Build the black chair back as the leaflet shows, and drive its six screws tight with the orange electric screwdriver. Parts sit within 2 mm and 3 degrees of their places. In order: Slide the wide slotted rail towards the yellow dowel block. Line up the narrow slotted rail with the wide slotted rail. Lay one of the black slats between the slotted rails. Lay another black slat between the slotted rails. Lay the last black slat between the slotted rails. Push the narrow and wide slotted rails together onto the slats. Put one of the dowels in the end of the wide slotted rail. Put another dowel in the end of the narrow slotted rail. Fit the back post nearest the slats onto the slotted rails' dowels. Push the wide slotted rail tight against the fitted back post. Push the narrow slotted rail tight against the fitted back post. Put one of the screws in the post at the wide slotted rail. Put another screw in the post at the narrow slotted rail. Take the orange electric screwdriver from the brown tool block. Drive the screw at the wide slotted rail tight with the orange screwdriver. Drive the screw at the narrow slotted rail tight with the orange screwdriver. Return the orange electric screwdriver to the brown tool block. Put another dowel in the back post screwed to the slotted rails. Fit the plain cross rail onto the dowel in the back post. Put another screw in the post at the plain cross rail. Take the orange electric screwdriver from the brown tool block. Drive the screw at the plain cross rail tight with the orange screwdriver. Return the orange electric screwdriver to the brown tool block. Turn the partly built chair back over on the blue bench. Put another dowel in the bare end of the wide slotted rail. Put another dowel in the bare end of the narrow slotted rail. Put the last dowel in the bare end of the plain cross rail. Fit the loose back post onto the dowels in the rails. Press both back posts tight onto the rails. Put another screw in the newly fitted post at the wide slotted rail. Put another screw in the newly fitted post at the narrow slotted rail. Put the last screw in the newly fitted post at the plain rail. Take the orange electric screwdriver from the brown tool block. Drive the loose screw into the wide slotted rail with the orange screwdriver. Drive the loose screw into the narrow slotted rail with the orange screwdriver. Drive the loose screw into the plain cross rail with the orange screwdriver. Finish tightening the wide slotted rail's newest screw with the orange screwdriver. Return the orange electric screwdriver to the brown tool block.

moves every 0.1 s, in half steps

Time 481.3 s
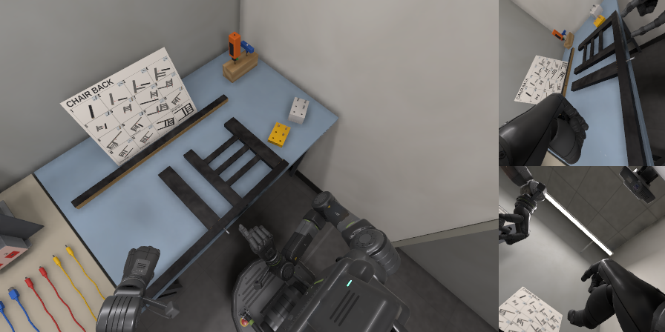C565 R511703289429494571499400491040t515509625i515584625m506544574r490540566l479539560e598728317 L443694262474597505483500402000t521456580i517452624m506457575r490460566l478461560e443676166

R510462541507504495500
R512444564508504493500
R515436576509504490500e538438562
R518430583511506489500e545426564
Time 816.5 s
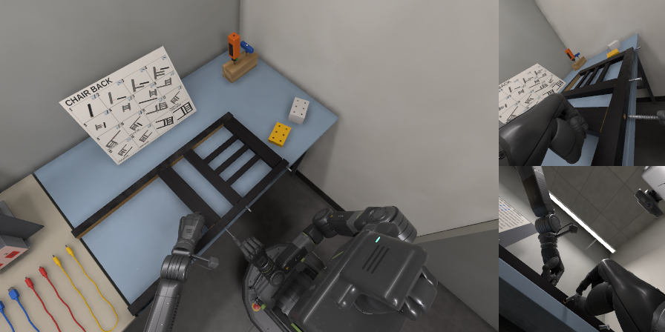C565 R506728284428495569499400491000t515536624i517553626m507545563r490542556l478542551e601742304 L475723299512593534494534406000t521456580i517452624m506456575r490459566l478461560e458673184

Li500501500
hold
R499498503
R497498503 Li500499500
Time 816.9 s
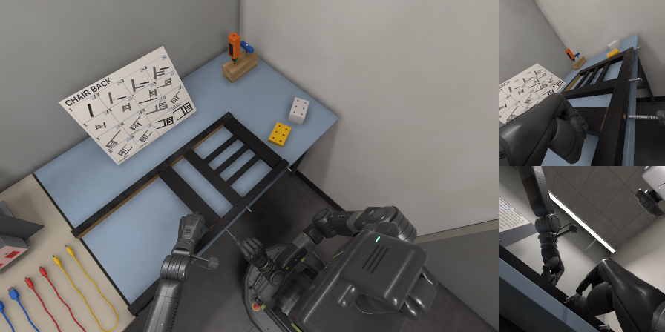C565 R506728284428495569499400491000t515536624i517553626m507545563r490542556l478542551e601742304 L475723299512593534494534406000t521456580i517452624m506456575r490459566l478461560e458673184

hold
hold
Li499499500
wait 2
R498500505
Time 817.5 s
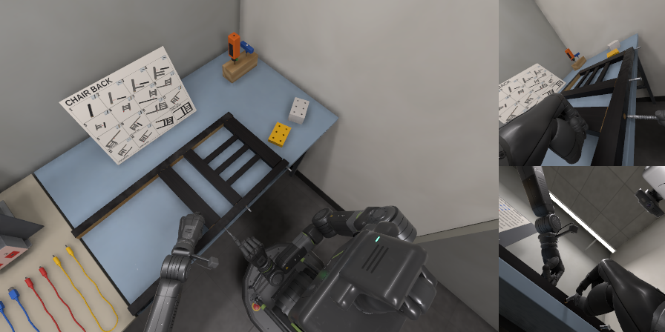C565 R506728284428495569499400491000t515536624i517553626m507545563r490542556l478542551e601742304 L475724299512594533494534406000t521456580i517453624m506456575r490459566l478461560e458673184

R496500506
R496500506
R498498505
R498498505
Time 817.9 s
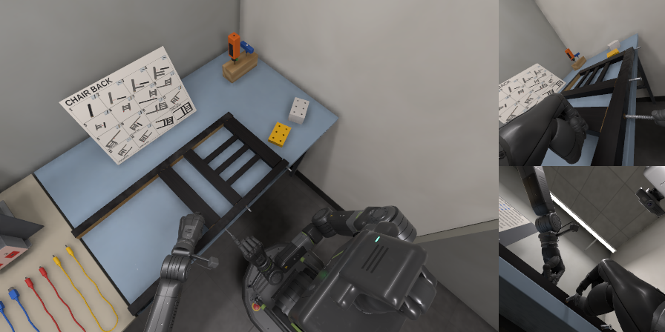C565 R505728285428495569499400491000t515536624i517553626m507545563r490542556l478542551e600742304 L475724299512594533494534406000t521456580i517453624m506456575r490459566l478461560e458673184

hold
R497500503 Li499498501
R497500503
R498500505 Li499497501
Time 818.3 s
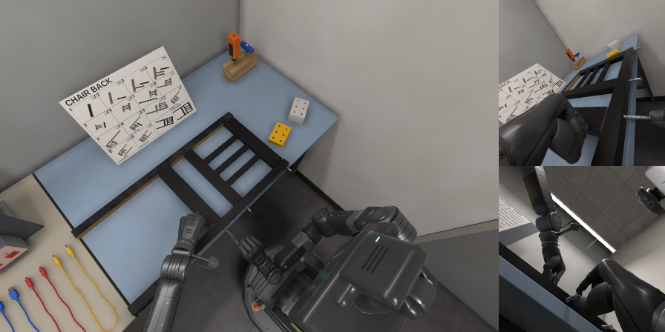C565 R505728286428495569499400491000t515536624i517553626m507545563r490542556l478542551e600742304 L475723299512593533494534406000t521456580i517452624m506456575r490459566l478461560e458673184

R498498505 Li499497501
R498498505
R498500505
R498500505
